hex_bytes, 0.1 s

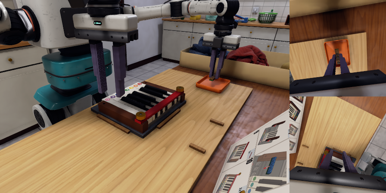R -82 187 397, 0 100 0, -91 0 41, 40. L 298 275 725, 0 100 0, 78 0 -63, 15. Base. Camera 1145, 0 46 89, 100 0 0

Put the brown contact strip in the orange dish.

800800800800800800B0A800801847800800800EAD800800800
